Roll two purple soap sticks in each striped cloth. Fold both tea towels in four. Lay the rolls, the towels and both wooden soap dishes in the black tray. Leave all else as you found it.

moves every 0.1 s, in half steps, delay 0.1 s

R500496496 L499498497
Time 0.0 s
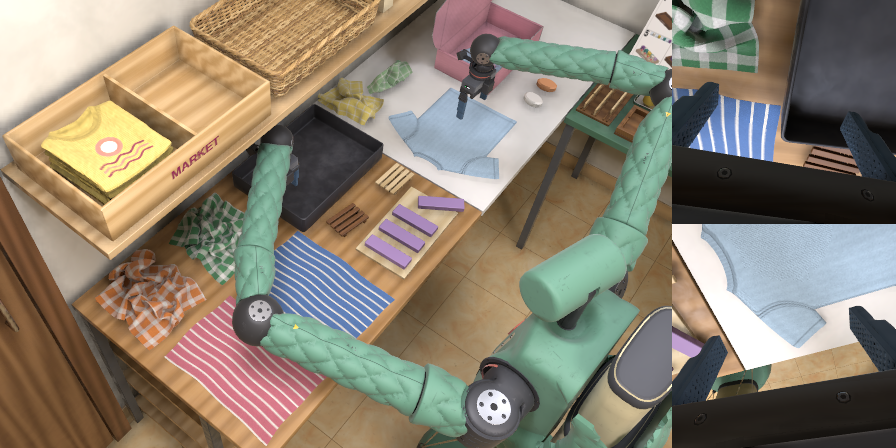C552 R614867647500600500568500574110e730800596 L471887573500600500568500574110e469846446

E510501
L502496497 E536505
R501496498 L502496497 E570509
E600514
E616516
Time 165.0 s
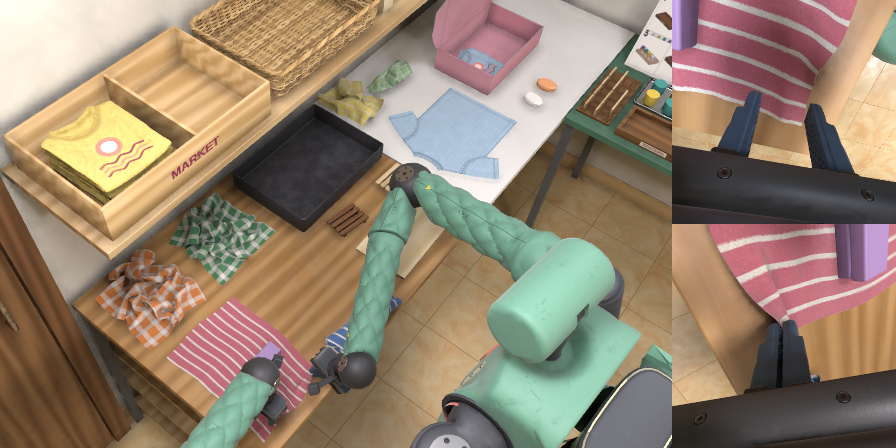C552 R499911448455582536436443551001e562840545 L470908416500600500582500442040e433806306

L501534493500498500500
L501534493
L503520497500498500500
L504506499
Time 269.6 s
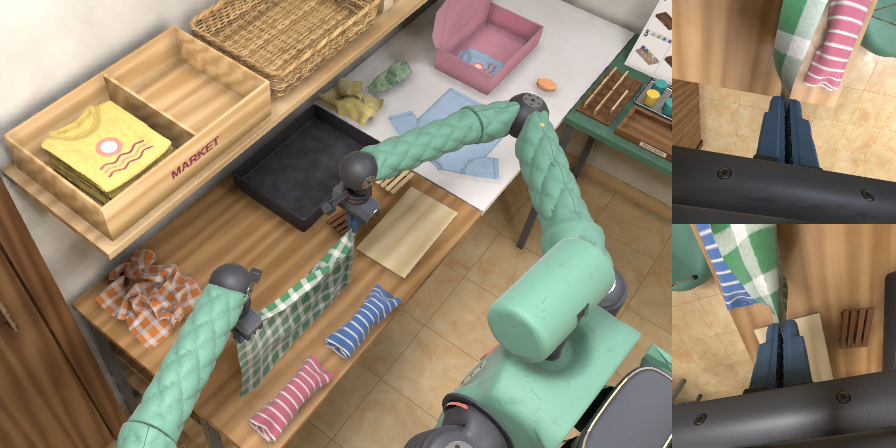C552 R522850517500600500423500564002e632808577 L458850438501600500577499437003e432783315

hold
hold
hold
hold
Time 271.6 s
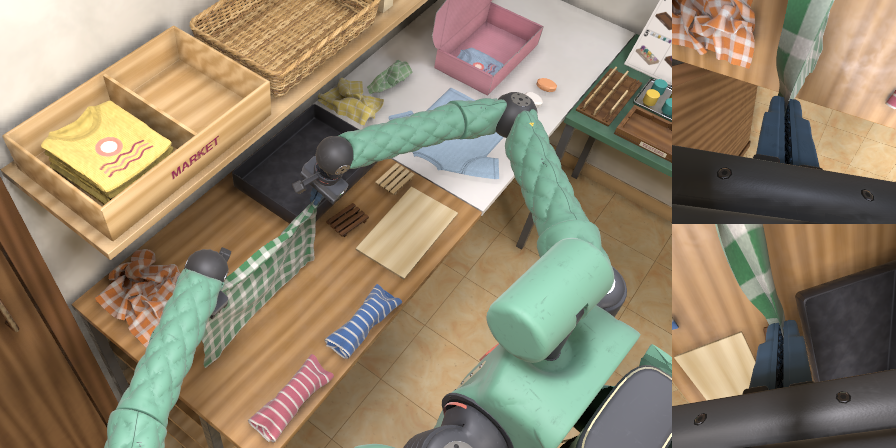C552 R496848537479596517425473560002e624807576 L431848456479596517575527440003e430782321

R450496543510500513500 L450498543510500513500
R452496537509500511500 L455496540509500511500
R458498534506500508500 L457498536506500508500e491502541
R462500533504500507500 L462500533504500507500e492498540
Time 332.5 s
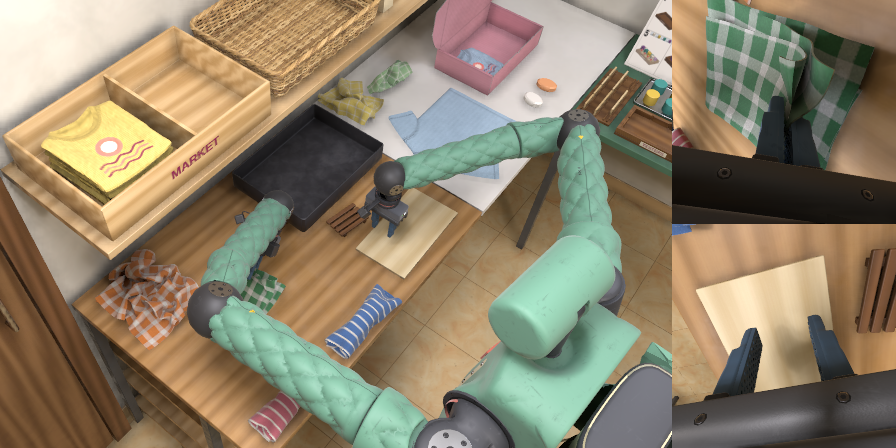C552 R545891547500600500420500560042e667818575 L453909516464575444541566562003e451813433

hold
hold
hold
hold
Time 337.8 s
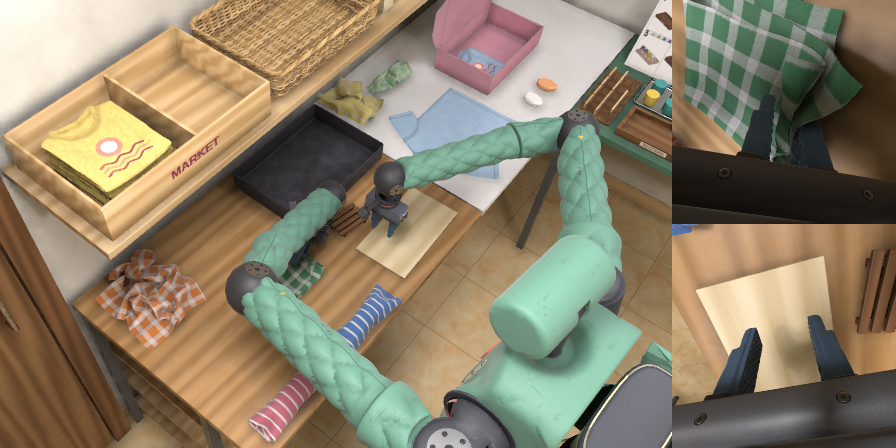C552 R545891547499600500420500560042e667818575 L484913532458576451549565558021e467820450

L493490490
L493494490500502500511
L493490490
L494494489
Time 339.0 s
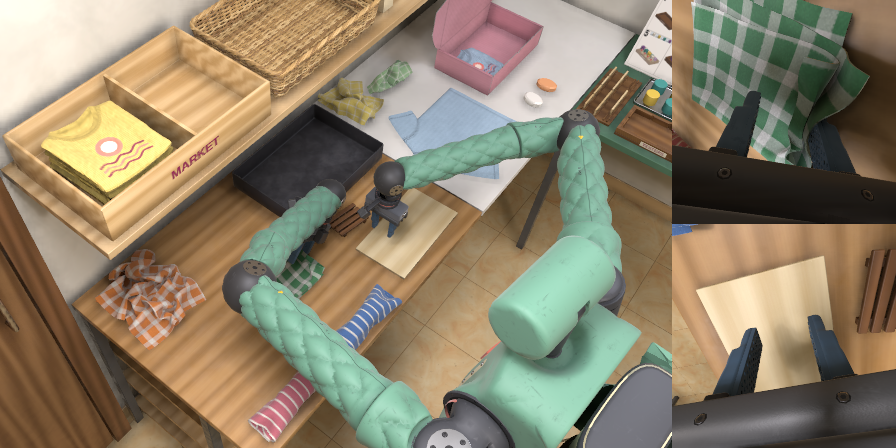C552 R545891547500600500420500560042e667818575 L485911533458577451550564558042e467818450

L519484518e537484536
L511482511e524500521
L506472506507502490500e500496500
L501460501513506481500
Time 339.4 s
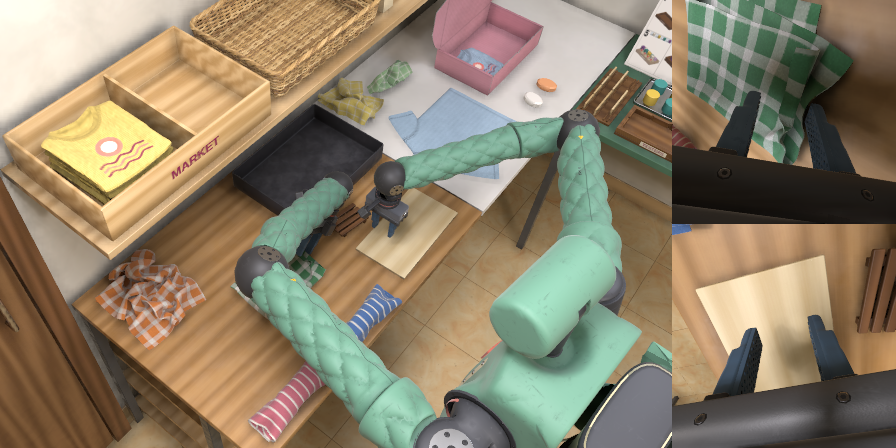C552 R545891547499600500420500560042e667819575 L489908538459577451550564558042e472813455

L494440497518508476500
L494430494518508476500
L496448496513506484500
L500480497
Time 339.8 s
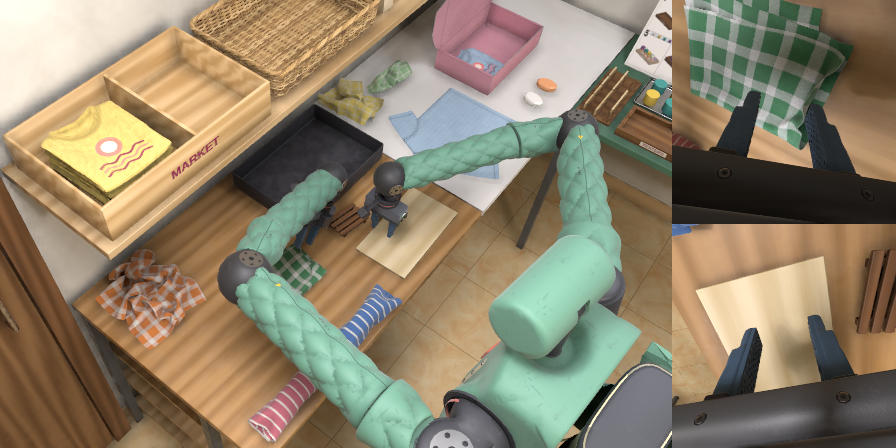C552 R545891547500600500420500560042e667818575 L489898538468587462562549561042e463807447

L501496499
hold
hold
hold
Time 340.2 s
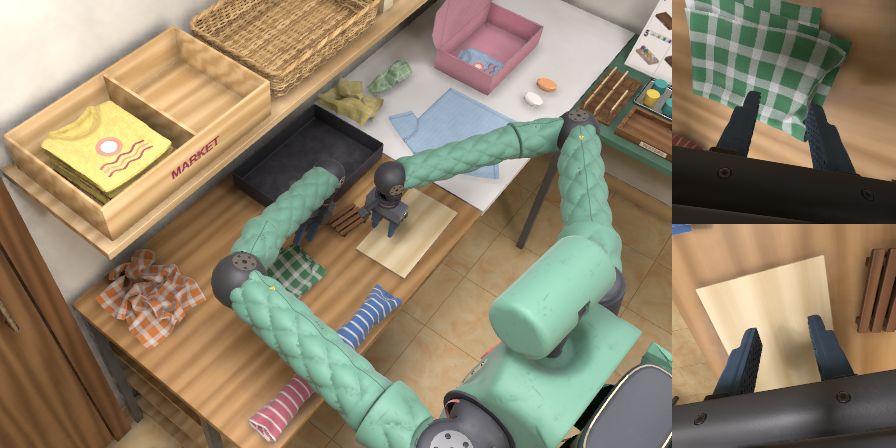C552 R545891547499600500420500560042e667819575 L489896539470588464564546561042e461806446

L498496493
L498496493
hold
hold
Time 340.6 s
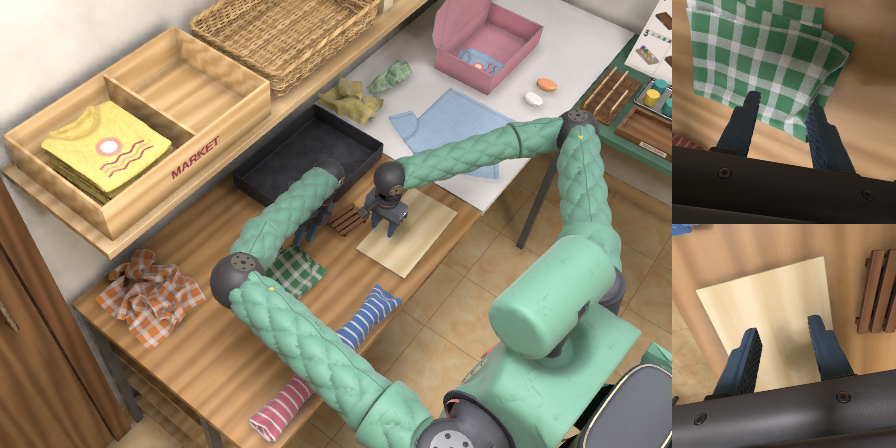C552 R545891547500600500420500560042e667819575 L489896538470588464564546562042e461806445

hold
R490492496500502500500 L470488474503512494500e477498478
R480486492500504500500 L443480450506524489500e450484443
R470482488501504499500 L421476434507530484500e434480419
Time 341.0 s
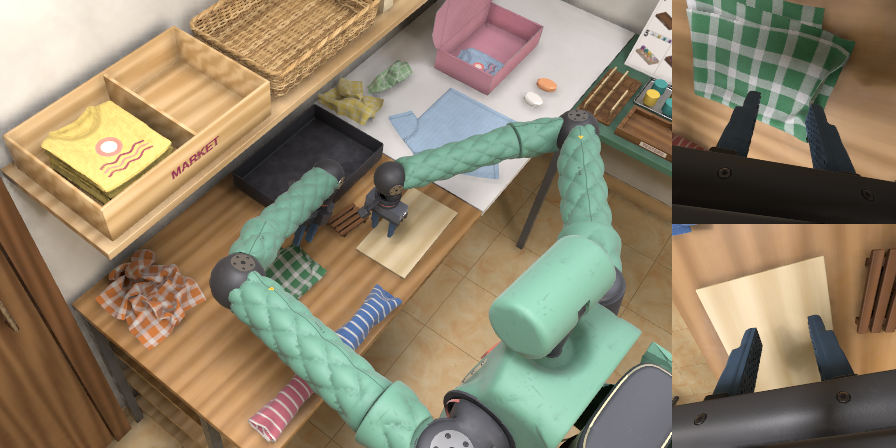C552 R544891547499600500420500561042e666818575 L487895537470589465566546560042e459805443

R469484486501504499500 L427480434504530484500
R467486491 L429478441505530486500
R467490491500502500500 L434480444505530486500
R466490489500504500500 L437484447505530486500e457498424
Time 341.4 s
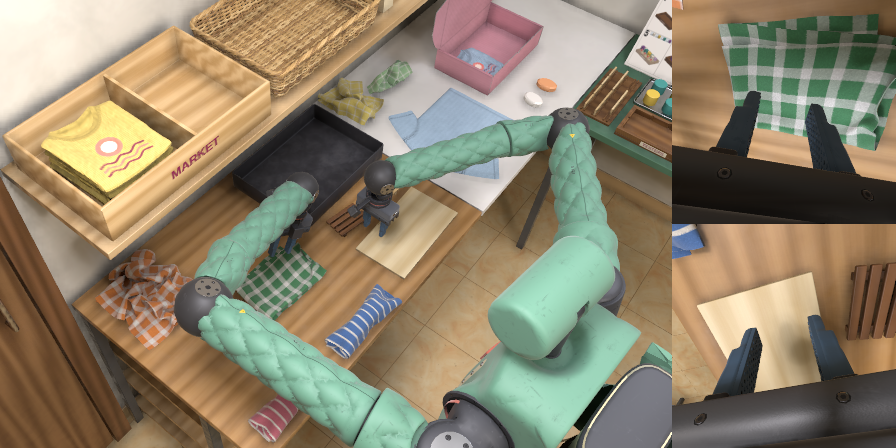C552 R538888545500600500422500563042e659818576 L472891524473593475582536546042e445800424

R463490486 L436484446504530487500e461500426
R459490485500504500500 L437486447504528487500e464504423
R456492482 L438488446505528486500e466508423
R453494482500504500500 L439488448505530486500e471510427
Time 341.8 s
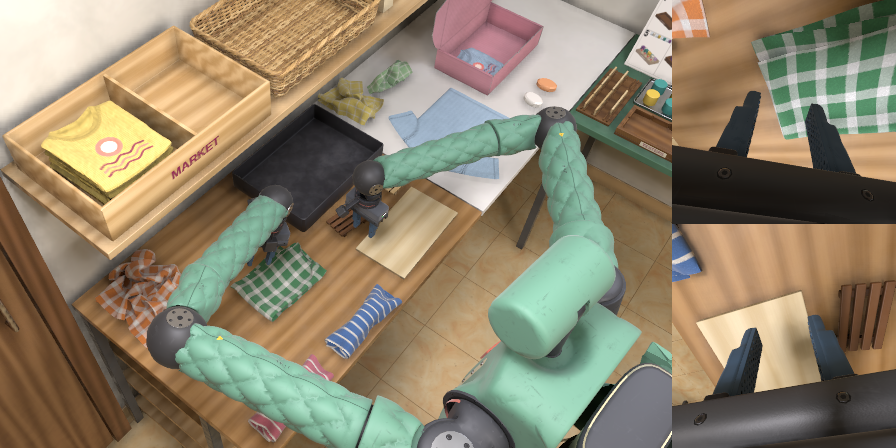C552 R530887543500600500424500565042e651818577 L459889514478596484592526528042e436798406

R453494482 L441488451505530486500e475512431
R452494484500504500500 L444490454505530486500e479510435
R450496482 L446492455505530486500
R449494481500504500500 L446490458505530486500
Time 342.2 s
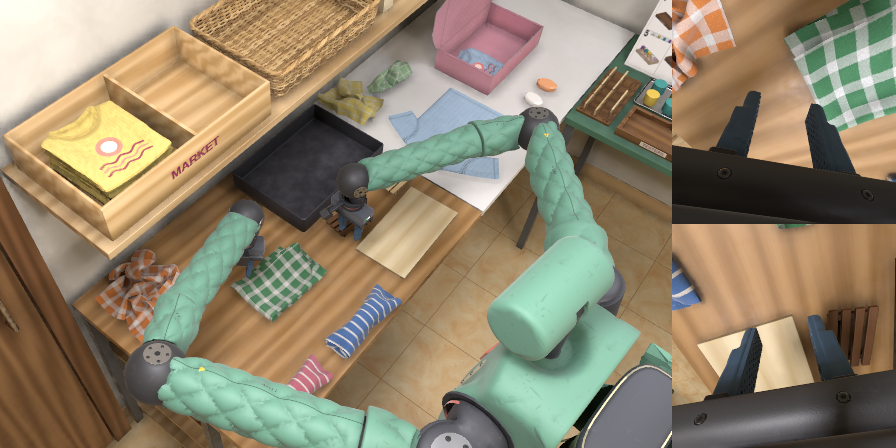C552 R520886540500600500425501566042e640819577 L446887504486599492599515508042e429798388

R446496481 L449492458505530486500
R445496479501502501500e431502494 L450494460505530486500
R445498479501504501497 L451496461505528486500
R445496479 L456498465503526489500
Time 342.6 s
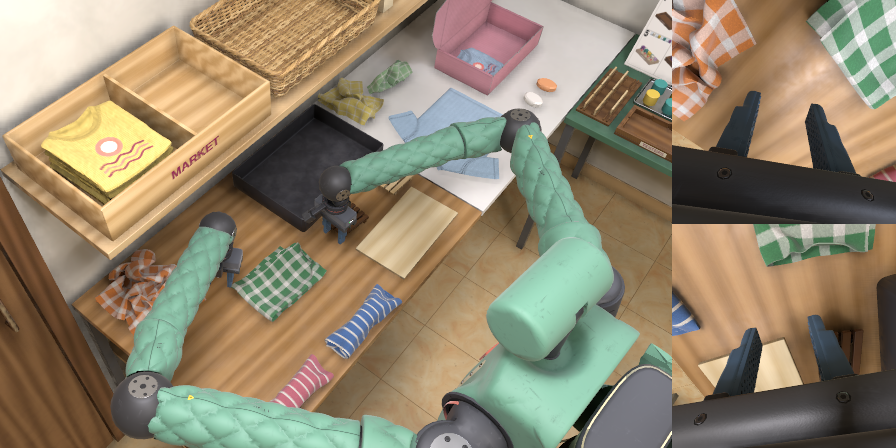C552 R509886536501600500427501568042e629820576 L436886496494600498599505487042e426801374

R443498481500504500500 L457500467501522493500
R439498480500504500500 L457498469501518496500e497512480
R437502478500504500500 L457500469501514499500e500506483
R435502475501504501500 L456500471501514501500
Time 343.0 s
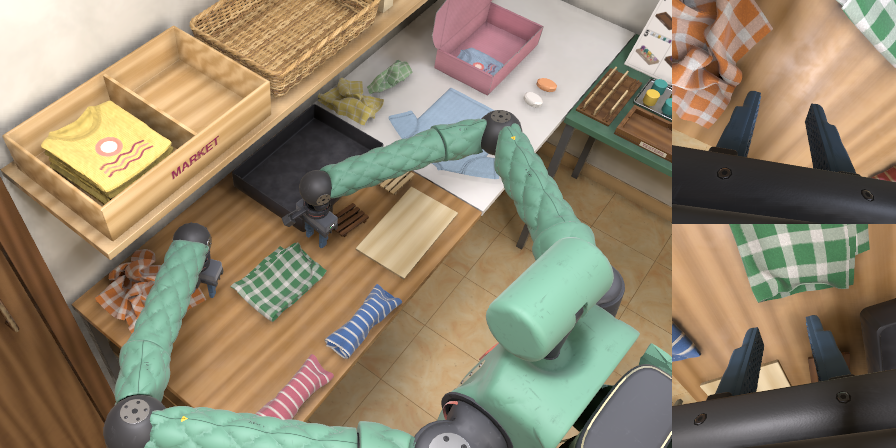C552 R497886532501600500429501570039e616820574 L426886489501600500596499471042e425803365

R433508474500506500500 L459506471499514501500
R425500474e412506473 L457500472500514500500
R422508471500504500500 L459508471500514500500
R420510470501504501500 L460510472500514500500
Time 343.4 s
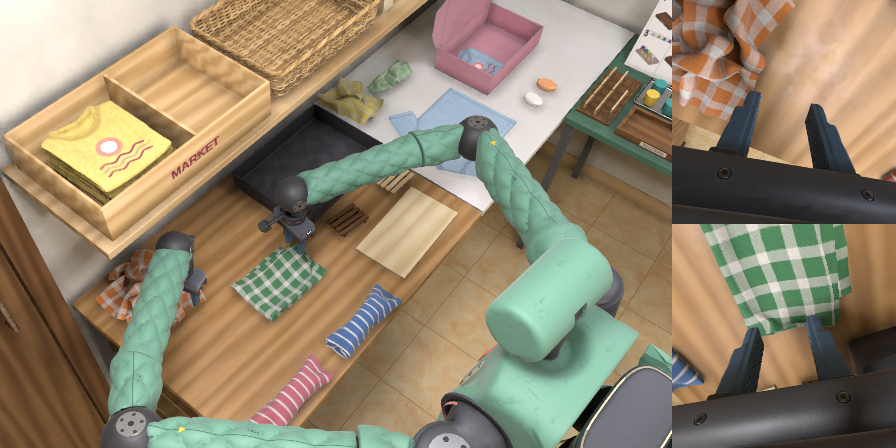C552 R482888527501600499431501572039e601822570 L417887483501600500592499462042e425803359

R419512468501506501500 L460510475499514501500
R418512470 L463512478500514500500
R413514469500504503500e407518452 L464512479501514501500e500512506
R410516466500504503500e405516446 L466514481501514501500
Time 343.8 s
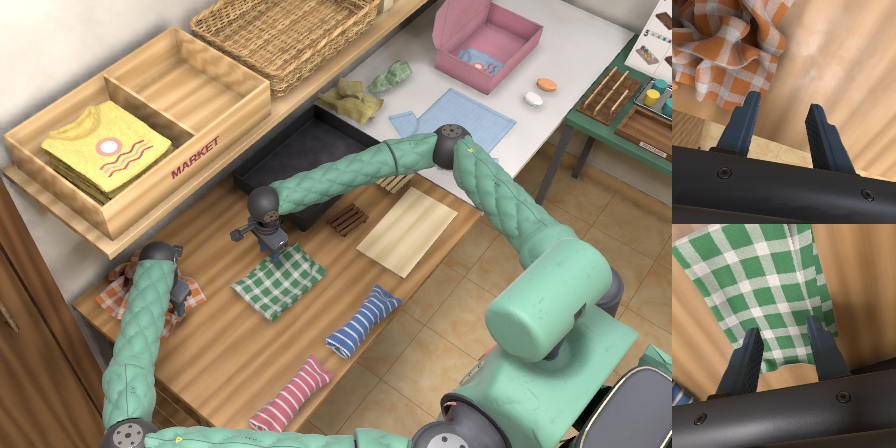C552 R465890521501600500433501575039e584824563 L408890478501600500588499453042e424805355

R410516466501506501500e405516440 L467512482499514501500
R406518464e397520431 L467516482499514501500
R403518464500504500500e400520425 L467518485500514500500
R403520464500506503500e400520419 L469520486501514501500
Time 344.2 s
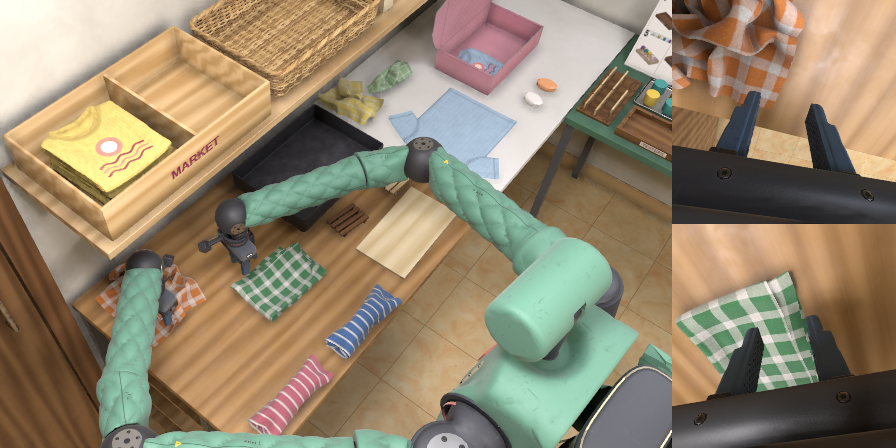C552 R446894514501600500436501577039e566826552 L401894474500600499583499444042e424806353

R402520463500506503500e400520411 L472518489501514501500
R399520463501504501500e394518397 L474520489500514500500
R402518463501504501500 L476522490500514500500
R439510477 L486512495
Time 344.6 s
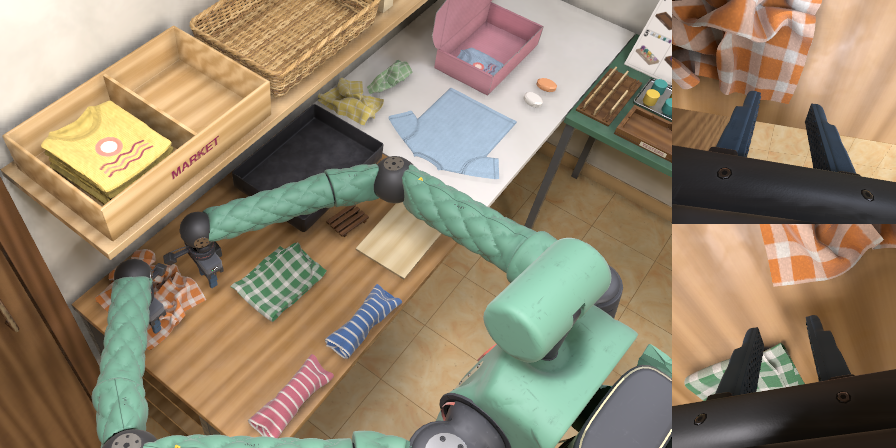C552 R425899507501600500439501579039e547828536 L394899472501600500577500436042e424808353

R479502490
hold
R506494503
L503496500
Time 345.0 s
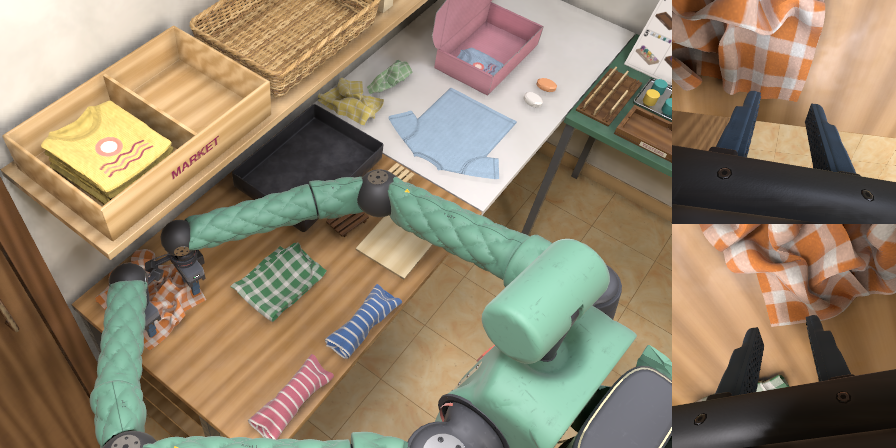C552 R416901503501600500440501580039e541829529 L392901471500600500574500433042e424809353

hold
L503500500
R501498501
L506496503
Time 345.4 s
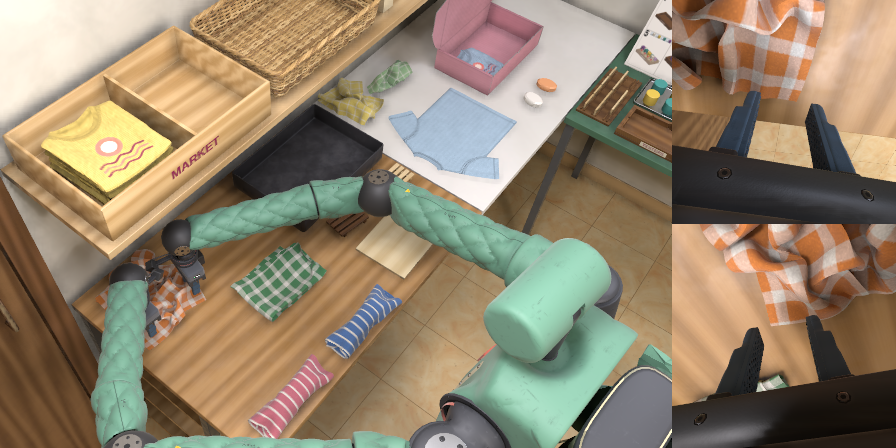C552 R416901503501600500440500580039e540829529 L392901471500600500574500433042e424810353

hold
hold
hold
R504522504500502500500 L500522500
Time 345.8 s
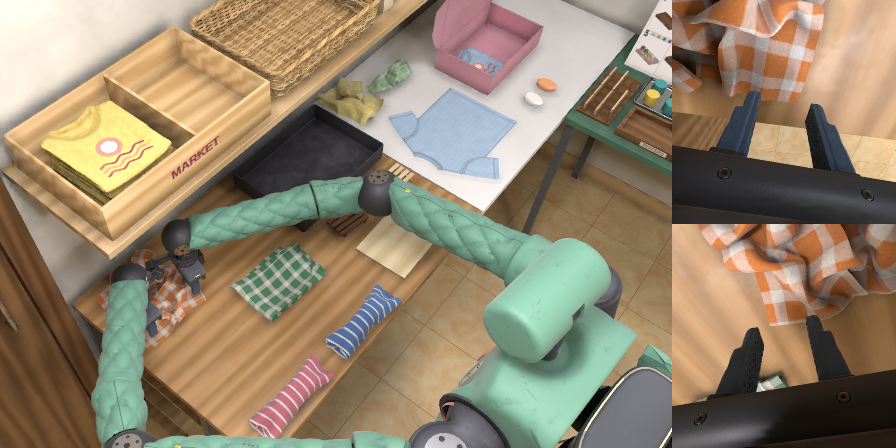C552 R416901504501600500440500580039e540829529 L392901471500600500574500433042e424809353

R504546510499504501500 L499546499499502501500
R506556511499506501500 L499556499
R504546507499506501500 L500546500
R504536504501504501500 L503534500e503524525
